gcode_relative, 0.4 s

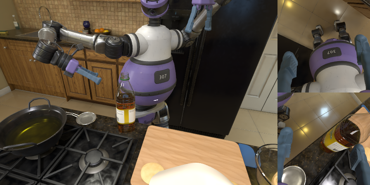R 240 -422 1136, 27 77 -58, 96 -16 23, 100. L 377 -7 1328, 0 0 -100, 0 -100 0, 100. Camera 878 -580 1446, -74 43 -51, 49 87 2

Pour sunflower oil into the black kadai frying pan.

T1 G91 G1 X32.0 Y-2.0 Z-23.1 A20.0 B3.5 C-19.2 S100.0
